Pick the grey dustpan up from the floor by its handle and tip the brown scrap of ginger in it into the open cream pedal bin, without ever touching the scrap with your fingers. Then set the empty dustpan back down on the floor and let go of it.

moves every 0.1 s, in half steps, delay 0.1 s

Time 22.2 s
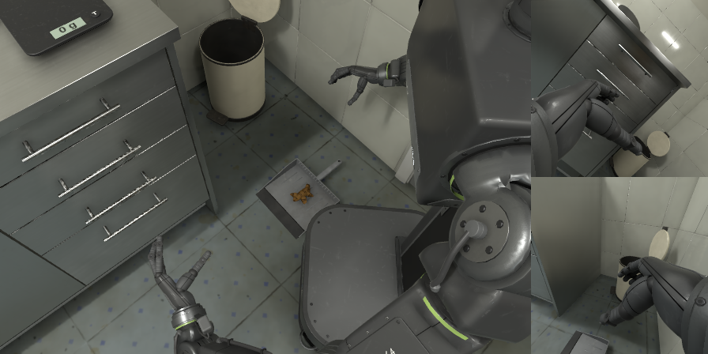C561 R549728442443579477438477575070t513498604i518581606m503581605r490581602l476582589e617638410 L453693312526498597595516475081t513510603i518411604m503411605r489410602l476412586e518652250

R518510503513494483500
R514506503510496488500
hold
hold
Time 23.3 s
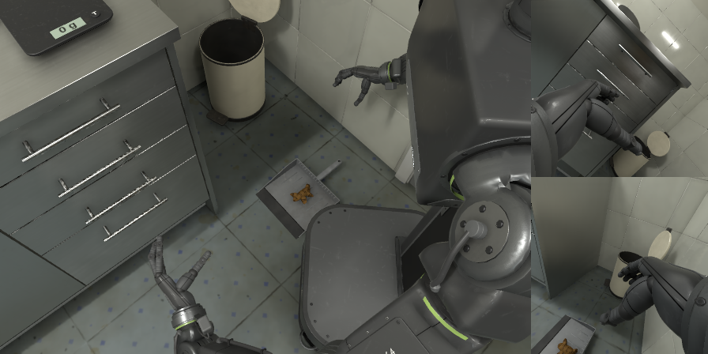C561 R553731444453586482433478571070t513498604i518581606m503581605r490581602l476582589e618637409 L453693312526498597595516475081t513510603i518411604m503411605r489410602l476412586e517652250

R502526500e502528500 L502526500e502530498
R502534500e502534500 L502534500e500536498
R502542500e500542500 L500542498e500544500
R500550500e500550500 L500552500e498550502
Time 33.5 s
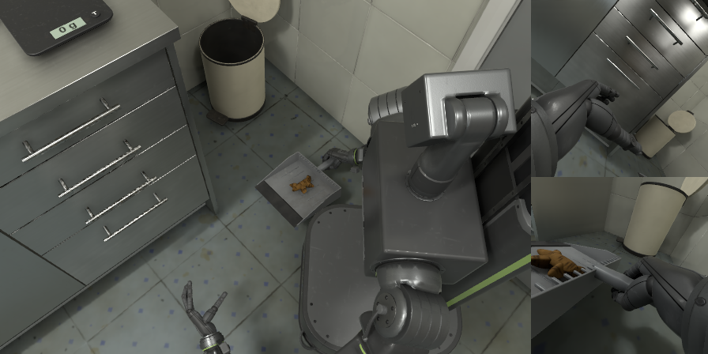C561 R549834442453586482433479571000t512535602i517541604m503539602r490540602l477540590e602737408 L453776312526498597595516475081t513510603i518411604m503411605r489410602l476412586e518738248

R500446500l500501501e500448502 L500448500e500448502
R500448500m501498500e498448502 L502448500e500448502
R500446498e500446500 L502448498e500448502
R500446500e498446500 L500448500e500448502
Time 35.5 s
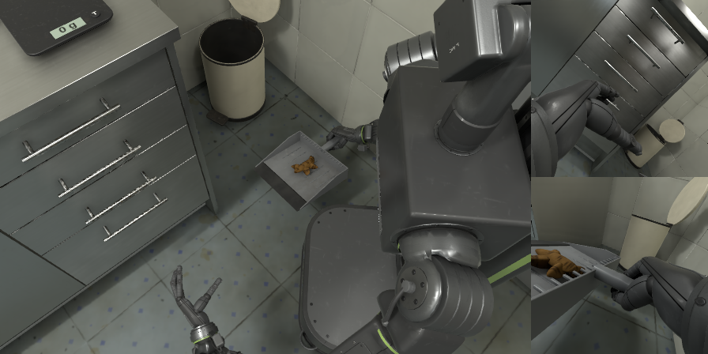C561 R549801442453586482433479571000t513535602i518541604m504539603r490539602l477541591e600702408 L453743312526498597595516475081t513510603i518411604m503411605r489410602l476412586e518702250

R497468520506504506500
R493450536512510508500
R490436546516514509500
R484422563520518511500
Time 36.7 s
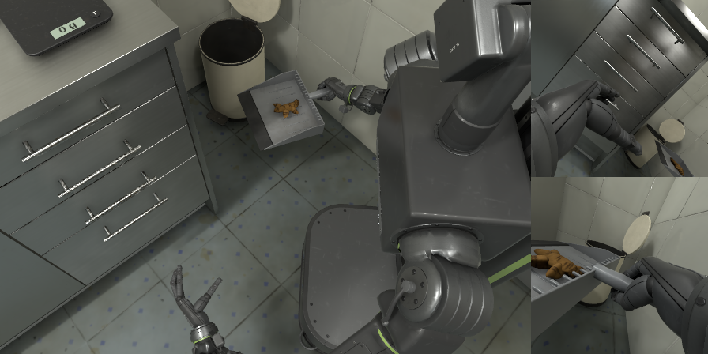C561 R537767475447582519462457582000t513534602i518541604m504539602r490539602l477540592e609699402 L453742312526498597595516475081t513510603i518411604m503411605r489410602l476412586e518702250

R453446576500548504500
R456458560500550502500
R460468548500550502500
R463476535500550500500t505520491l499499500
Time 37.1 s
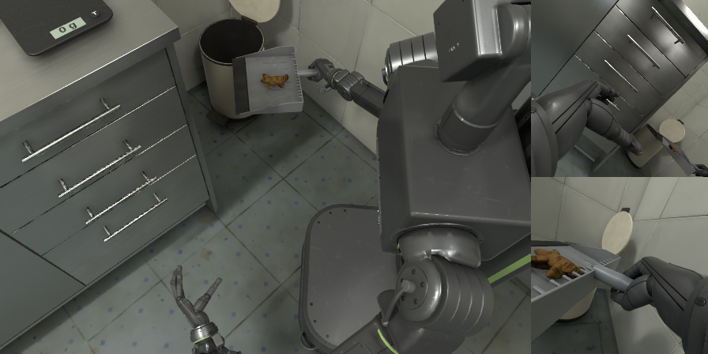C561 R529759488453582533486456589000t513534602i518541604m504538602r490539602l478540591e595709395 L453742312526498597595516475081t513510603i518411604m503411605r489410602l476412586e518702250

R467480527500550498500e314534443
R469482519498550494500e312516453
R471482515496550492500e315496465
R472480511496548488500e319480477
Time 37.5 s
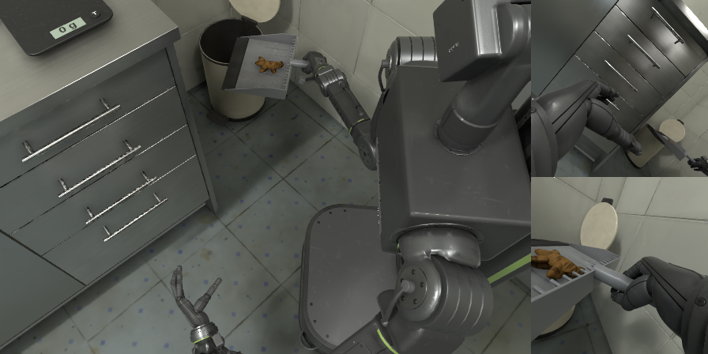C561 R525755494466583544509456590000t513534602i518541604m504538602r490539602l476539592e567716385 L453743312526498597595516475081t513510603i518411604m503411605r489410602l476412586e518702250

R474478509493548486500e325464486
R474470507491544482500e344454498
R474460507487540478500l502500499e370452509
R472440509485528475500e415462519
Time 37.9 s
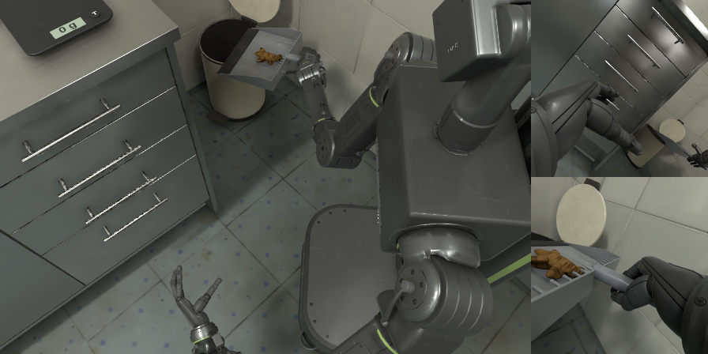C561 R522752496485587547528458586000t513534602i518541604m504538602r490539602l476539591e540712382 L453743312526498597595516475081t513510603i518411604m503411605r489410602l476412586e518702250

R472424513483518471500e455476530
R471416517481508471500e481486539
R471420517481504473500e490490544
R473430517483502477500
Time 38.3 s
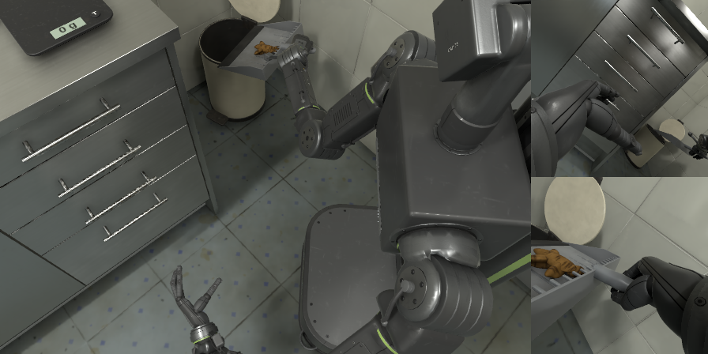C561 R519741498506592538530462587000t513534602i518541604m504538602r490539602l478539590e529708386 L453743312526498597595516475081t513510603i518411604m503411605r489410602l476412586e518702250

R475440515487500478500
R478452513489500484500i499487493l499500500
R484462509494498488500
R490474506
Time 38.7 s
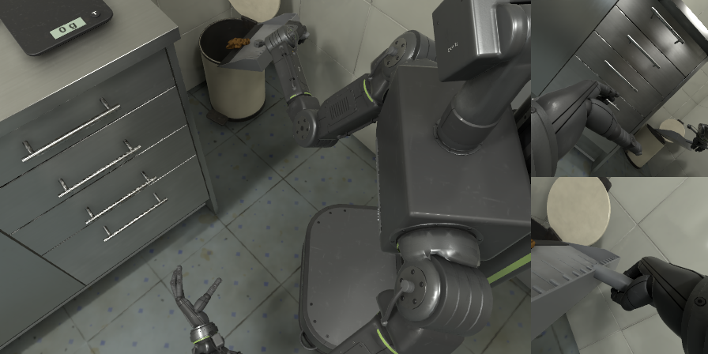C561 R515732500518594531526466590000t513534602i517541604m504538602r490539602l477539590e526705393 L453743312526498597595516475081t513510603i518411604m503411605r489410602l476412586e518702250

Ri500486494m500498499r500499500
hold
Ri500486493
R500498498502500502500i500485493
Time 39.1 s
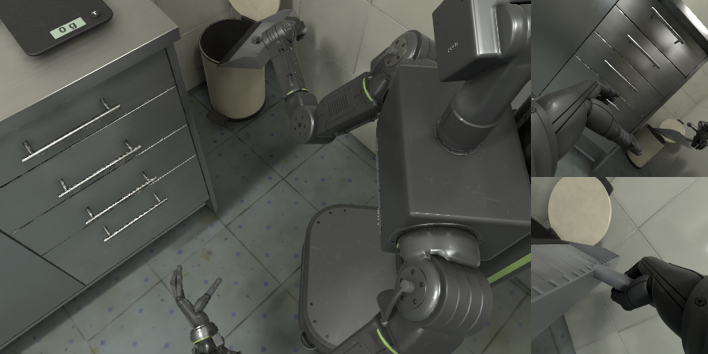C561 R514730500520593530524466591000t513534602i516542605m504538602r490539602l477539591e524704395 L453743312526498597595516475081t513510603i518411604m503411605r489410602l476412586e518702250

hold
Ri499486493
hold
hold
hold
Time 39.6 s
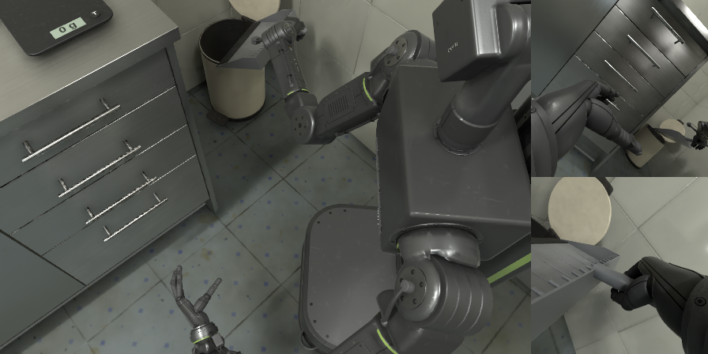C561 R514731500520593530524466591000t513534602i517541604m504538602r490538602l477539591e524704394 L453743312526498597595516475081t513510603i518411604m503411605r489410602l476412586e518702250

hold
R502498498
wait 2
R502504494504498506500
R504510488506494510500
R507518480509488518500
R511524474509484522500e549532462
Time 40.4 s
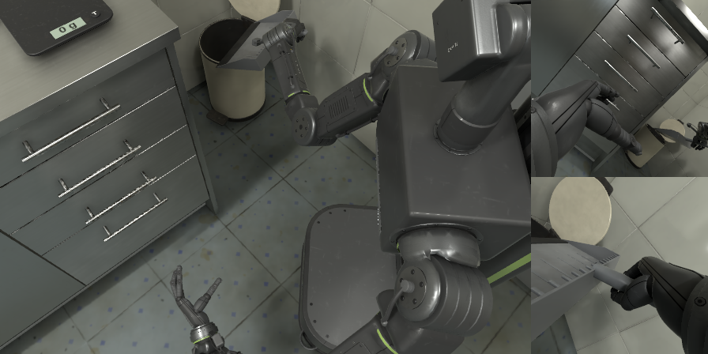C561 R514731500519593531524465591000t513534602i517541604m504538602r490538602l477539591e525705393 L453743312526498597595516475081t513510603i518411604m503411605r489410602l476412586e518702250

R515534465511480528500t504519492l501499500e574542457
R517540461511476532500e598546454
R520548455511474536500e616544456
R522552453511472538500e631538459
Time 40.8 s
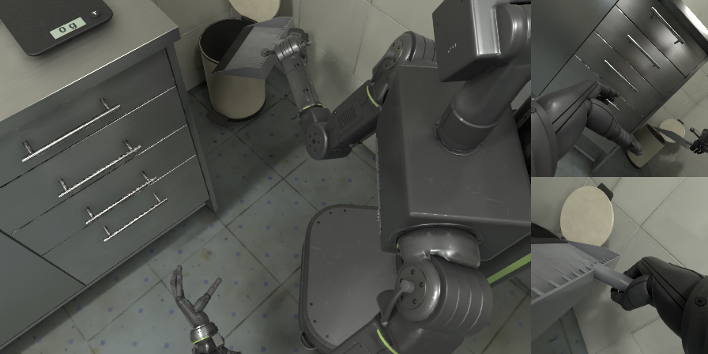C561 R515737495502593537519463591000t513534603i517541604m504538602r490538602l477539591e536711386 L453743312526498597595516475081t513510603i518411604m503411605r489410602l476412586e518702250

R524556451509470538500e647530467
R526560449509468536500e659518476
R530566445507466534500e666506486
R534572441505464532500e664492496
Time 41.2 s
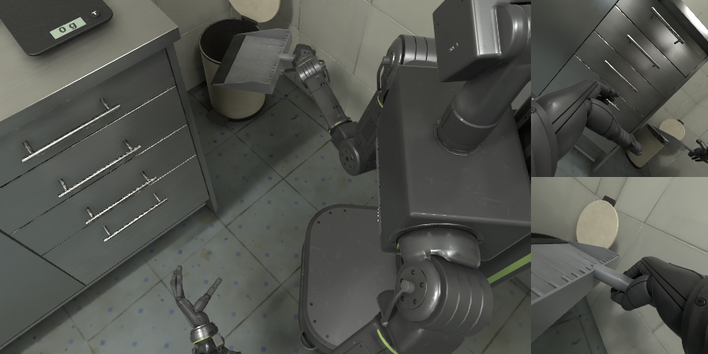C561 R518746488478589540512461591000t513534603i517541604m504538602r490538602l478538591e558716381 L453742312526498597595516475081t513510603i518411604m503411605r489410602l476412586e518702250

R538582437503460530500
R544588432501458526500
R547594430499456520500l499499500
R553596428499456514500
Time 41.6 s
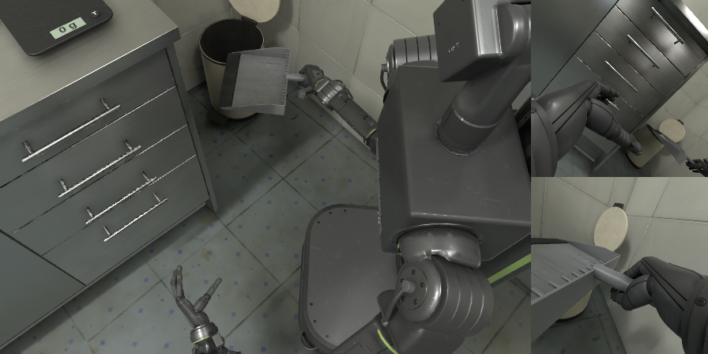C561 R522757479459584537500460592000t513534603i517541604m504538602r490538602l478538591e582714380 L453742312526498597595516475081t513510603i518411604m503411605r489410602l476412586e518702250

R559598428498456508500
R561598428498456502500
R563598426500454496500
R565596426500454492500
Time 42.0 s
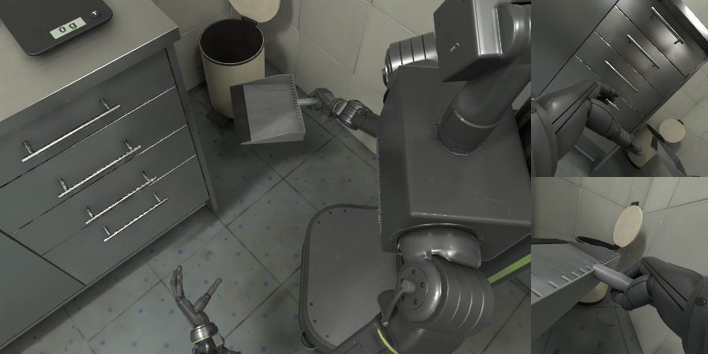C561 R531775466446581524478459589000t513534603i517541604m504538602r490538602l477538591e595710384 L453742312526498597595516475081t513510603i518411604m503411605r489410602l476412586e518702250

R565590428502456490500
R564584432504458490500
R560574438504460490500
R554564442504462492500
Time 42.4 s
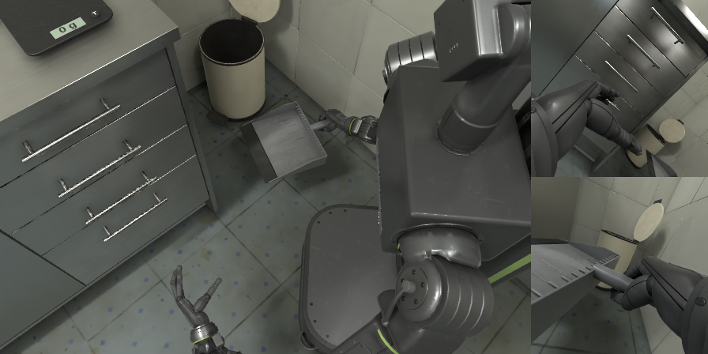C561 R541790454446583512455460580000t513534603i517541604m504538602r490538602l477538591e599708390 L453742312526498597595516475081t513510603i518411604m503411605r489410602l476412586e518702250

R546550452502468494500i499487494
R539542459502472496500
R529532469500478498500
R523524475500482498500
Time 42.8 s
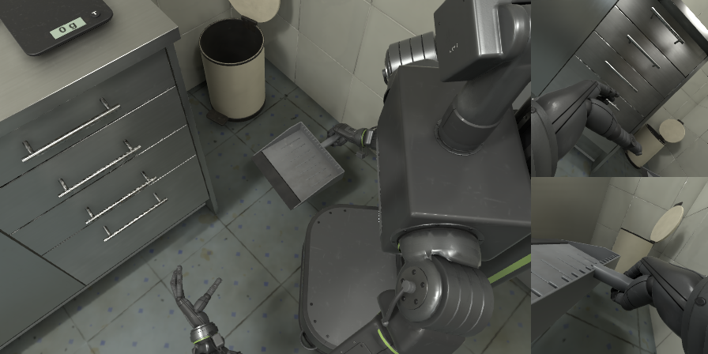C561 R549800445448585504439460569000t513534603i517541604m504538602r490538602l477538591e596708395 L453742312526498597595516475081t513510603i518411604m503411605r489410602l476412586e518702250

R513512485
R508506492
hold
Rl498499500
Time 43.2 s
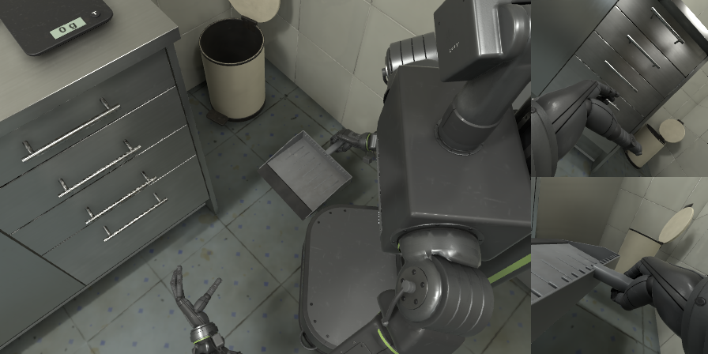C561 R552803442449586501433460563000t513534603i517541605m504538602r490538602l477538591e593709398 L453742312526498597595516475081t513510603i518411604m503411605r489410602l476412586e518702250

R500498500496500500500
hold
hold
R502496500498500502500
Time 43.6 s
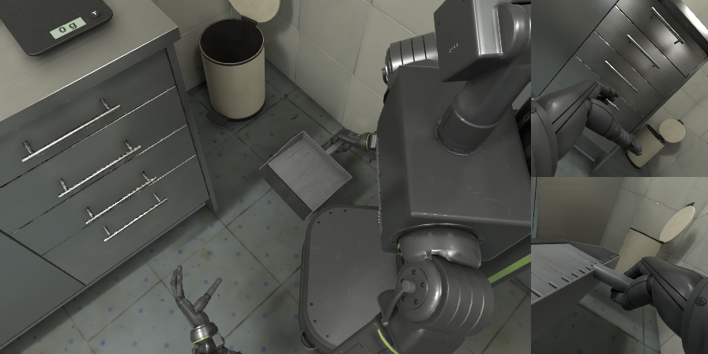C561 R552803442450586500433461564000t513534603i517541605m504538602r490538602l477539591e593709398 L453742312526498597595516475081t513510603i518411604m503411605r489410602l476412586e518702250

hold
hold
R500500500 L502502498
R500508500e500510496 L502510498e500510500
R500520498e502524496 L500522500e500522500
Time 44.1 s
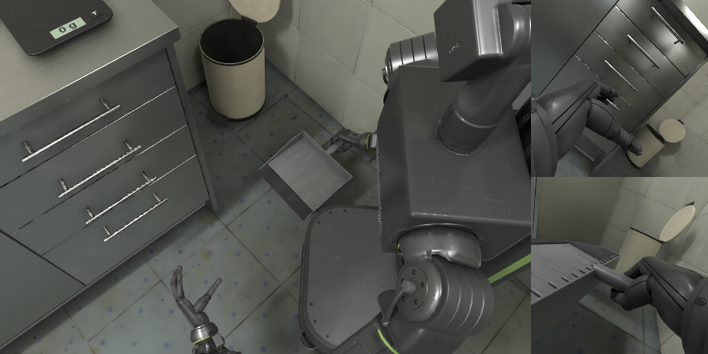C561 R552803442450586499433461564000t513534603i517541605m504538602r490538602l477539591e593709398 L453743312526498597595516475081t513510603i518411604m503411605r489410602l476412586e518702250

R500534498e506538496 L500534500e500538498
R502548500e500548500 L500546500e500548500
R500560500e488558508 L500560500e498556506
R500568500e476564513 L500568500e495560514
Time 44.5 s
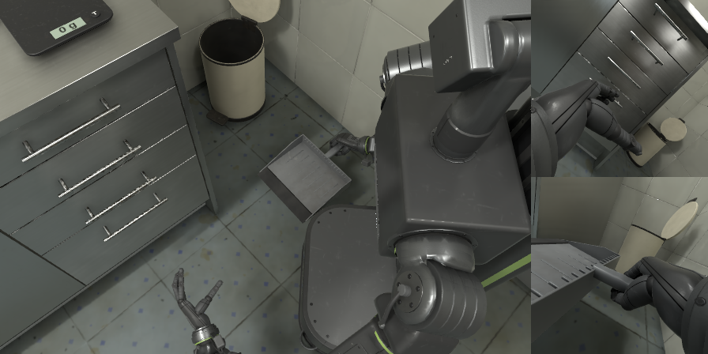C561 R552809442450586499433462564000t513534603i517541605m504538602r490538602l477539591e593714398 L453749312526498597595516475081t513510603i518411604m503411605r489410602l476412586e517707250

R500566500e478562513 L500568500e495560514
R500562500e488560506 L502562500e498558508
R502556500e498556502 L502558498e500558502
R502556500e500556500 L502556498e500556500
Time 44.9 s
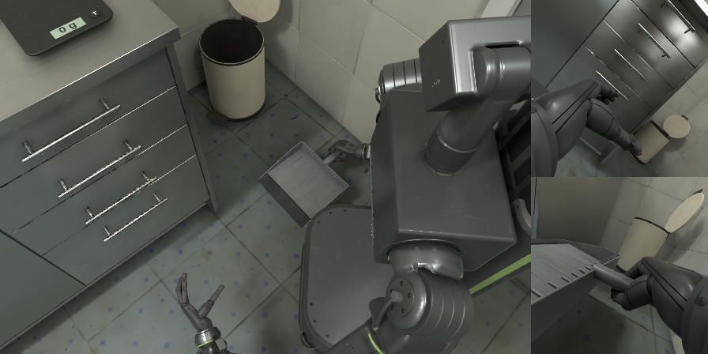C561 R552820442450586499433462564000t513534603i517541605m504538602r490538602l477539591e589725400 L453760312526497597595516475081t513510603i518411604m503411605r489410602l476412586e517717252

R502556500e500556500 L500556498e500556500
R500556500e502556500 L500556500e500558500
R500554500e504556500 L500556500e500558500
R500554500t503519492l498498499e504556500 L502556500e500556500
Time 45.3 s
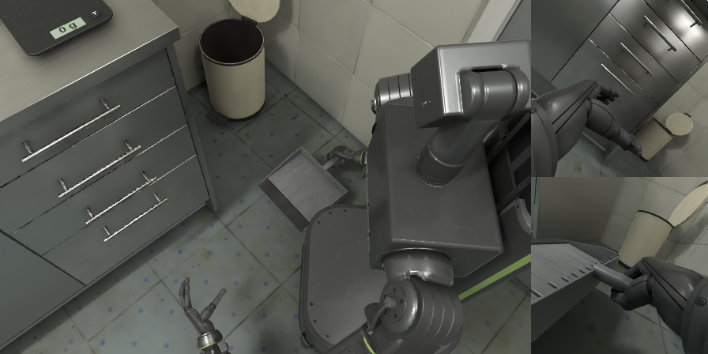C561 R552830442450586499433462564000t513534603i517541605m504538602r490538602l477539591e589734400 L453769312526498597595516475081t513510603i518411604m503411605r489410602l476412586e517726252

R500554500e504556498 L502556500e500556498
R500556500e502556498 L500556500e500558500
R500556500e504556498 L500556500e500558500
R502556500e504556500 L500556500e500558500
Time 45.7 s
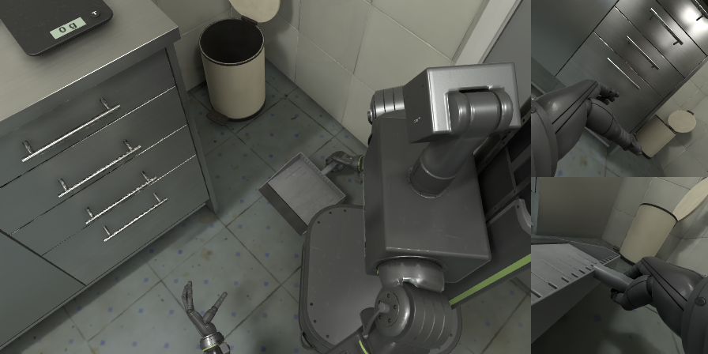C561 R552839442450586499433462564000t513534603i517541605m504538602r490538602l477539591e589744399 L453779312526498597595516475081t513510603i518411604m503411605r489410602l476412586e517735252

R502556500e504556500 L502556500e500558500
R500554500e506556498 L502554500e502558498
R500548500e518552489 L502550500e504556492
R500536500e525544485 L500538500e506548488
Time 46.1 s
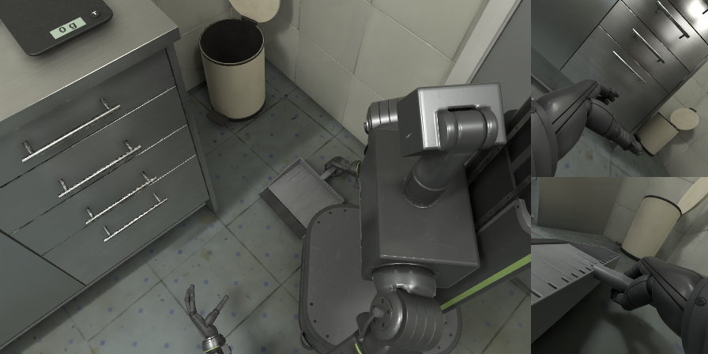C561 R552849442450586499433462564000t513534603i517541605m504538602r490538602l477539591e590753399 L453788312526497597595516475081t513510603i518411604m503411605r489410602l476412586e517745252

R502524500e520530489 L500524498e504532490
R500510500e508514496
Re500504502
hold
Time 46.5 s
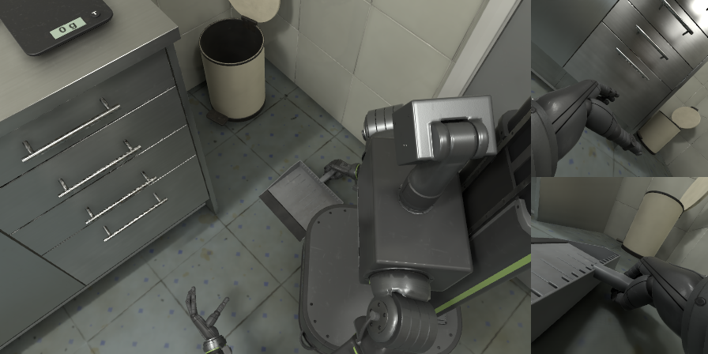C561 R552853442450586499433462564000t513534603i517541605m504538602r490538602l477539591e593759398 L453792312526498597595516475081t513510603i518411604m503411605r489410602l476412586e518751250

hold
hold
R500500500t502516494i500490495l499499500
R500502500500500500500t501506498i500496498m500499499 L500500500
Rt500499500i500501500m500501500l500501500
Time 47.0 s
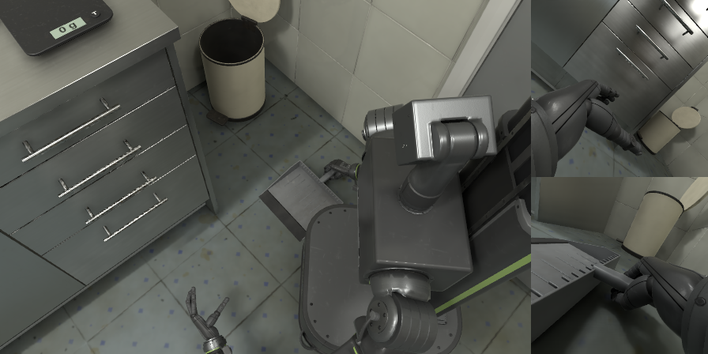C561 R552853442449586499433462564000t513534603i517541604m504538602r490538602l477539591e593759398 L453792312526498597595516475081t513510603i518411604m503411605r489410602l476412586e518752250

Rt500499500i499502500r500502500l499502500
Rt500499500i500502500m500503500r500503500l500501499
Rt500498500i500502500m500503500r500504500l500503500
Rt500495500i499506500m500507501r500506500l500505500
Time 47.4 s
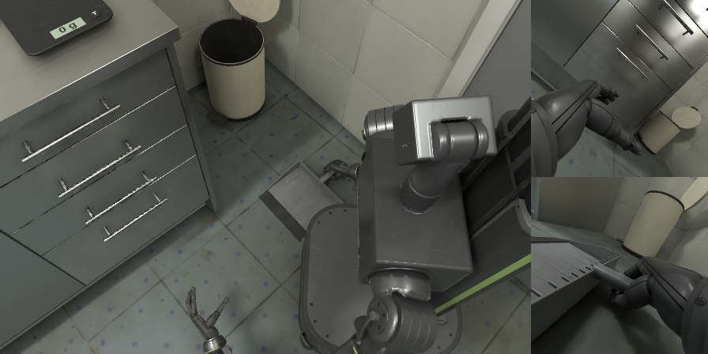C561 R552853442450586499433462564000t513531603i517543604m504539602r490540602l476540591e592759398 L453792312526498597595516475081t513510603i518411604m503411605r489410602l476412586e518752250

Rt500486501i500514501m500514502r500518501l499516501
Rt500480501i500517501m500516502r500519500l500521501
Rt500479501i501518501m500523502r500519500l501520502
R504488498t500481500i501520500m499523501r500518500l500520501
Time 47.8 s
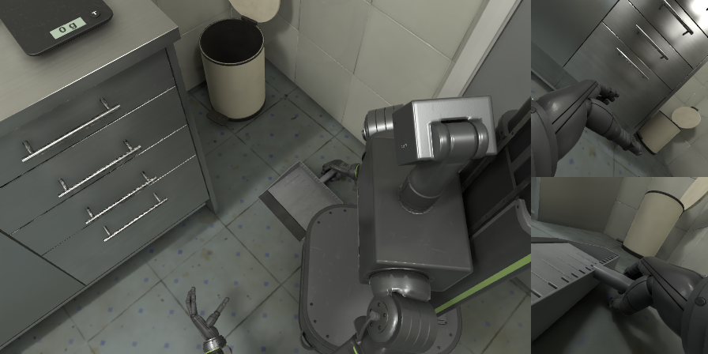C561 R552853442450586499433462564015t513523604i517552605m504549603r490551603l475550591e592759398 L453792312526498597595516475081t513510603i518411604m503411605r489410602l476412586e518752250

R508476494t500476500i501518500m499517501r500514500l500518498
R514458489t499476498m499512500r500512500l501512497
R518440487t499483498m500506500r500508499l501506498
R523420483t499499500
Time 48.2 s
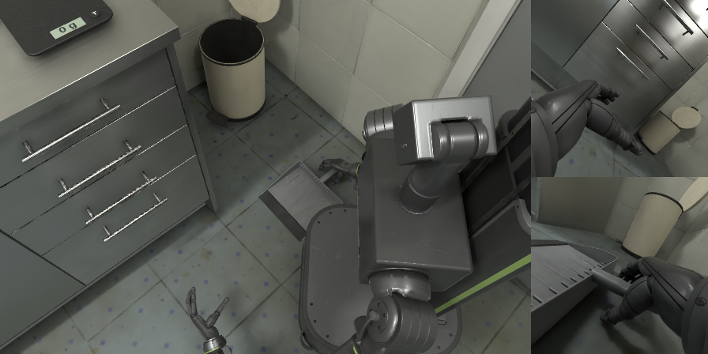C561 R553850441450587499433462564067t513496604i518577606m503575605r490574603l476576591e598757395 L453792312526498597595516475081t513510603i518411604m503411605r489410602l476412586e518752250

R525406481t500507501
R527400479t500510501
R525402481
R523410483
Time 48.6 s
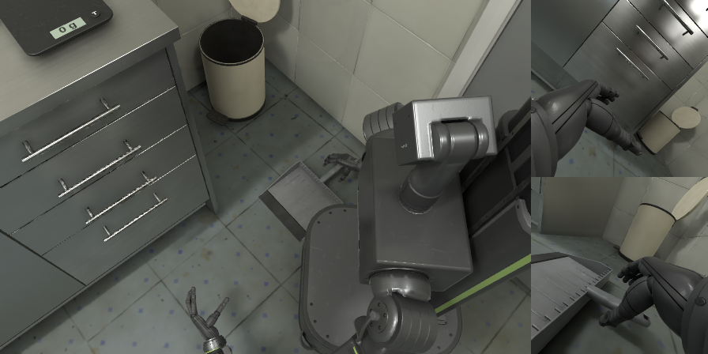C561 R557838439450587499433462564070t513496604i518579606m503578605r489579602l476580590e614748388 L453792312526497597595516475081t513510603i518411604m503411605r489410602l476412586e518752250

R521422485
R518436487
R514450491
R510468494
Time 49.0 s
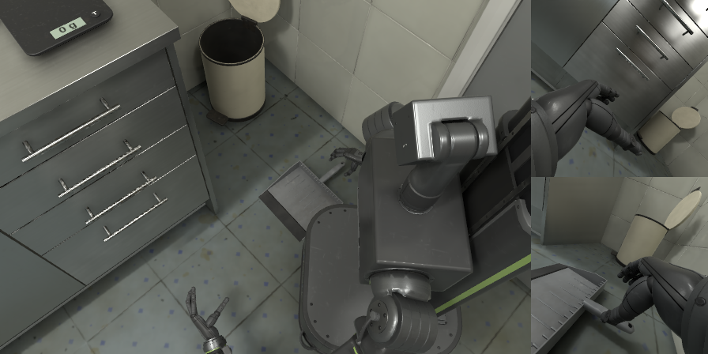C561 R561823436450587499433462564066t513500604i518579606m503578605r489579602l476580590e624738384 L453792312526497597595516475081t513510603i518411604m503411605r489410602l476412586e518752250

hold
hold
hold
hold
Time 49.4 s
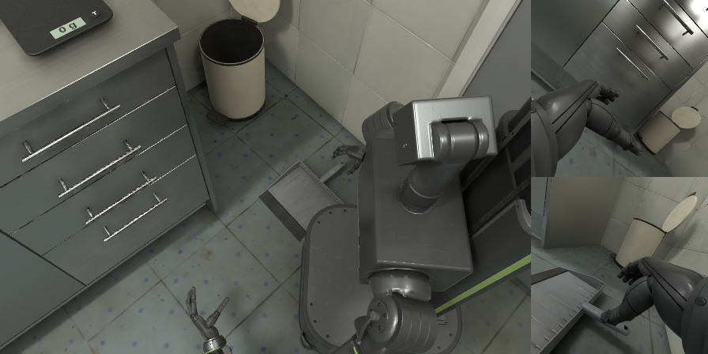C561 R562819435450586499433462564066t513500604i518579606m503578605r489579602l476580590e627735383 L453792312526498597595516475081t513510603i518411604m503411605r489410602l476412586e518752250

hold
hold
hold
hold
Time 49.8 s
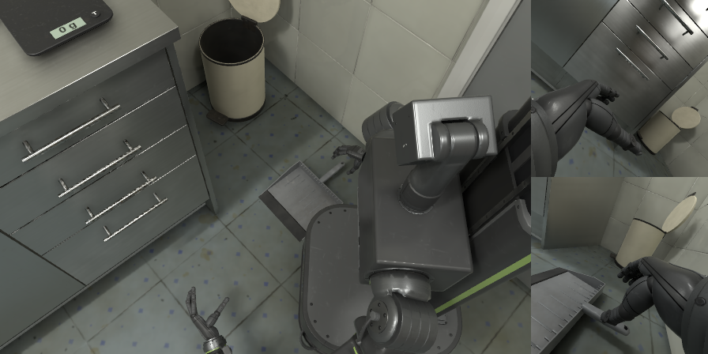C561 R562819435450586499433462564066t513500604i518579606m503578605r489579602l476580590e627735383 L453792312526498597595516475081t513510603i518411604m503411605r489410602l476412586e518752250

hold
hold
hold
hold
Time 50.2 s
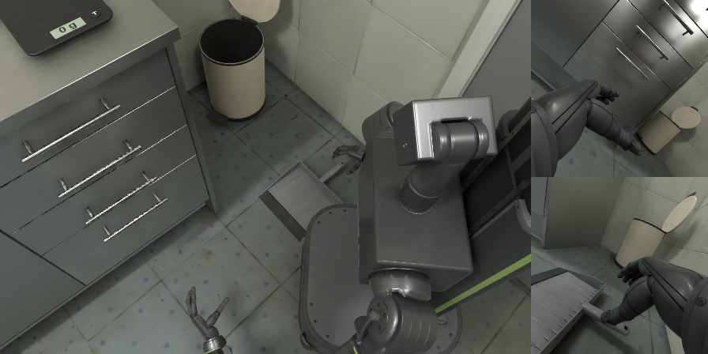C561 R562819435450586499433462564066t513500604i518579606m503578605r489579602l476580590e627735383 L453792312526498597595516475081t513510603i518411604m503411605r489410602l476412586e518752250

done
